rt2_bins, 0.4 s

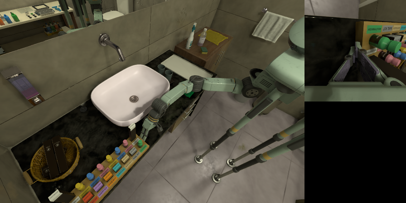R 418 739 26, -12 51 -85, -18 83 52, 0. Base. Camera 122 962 864, 46 -42 -78, -60 -80 7

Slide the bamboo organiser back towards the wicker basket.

0 122 155 128 128 128 128 254 128 128 128
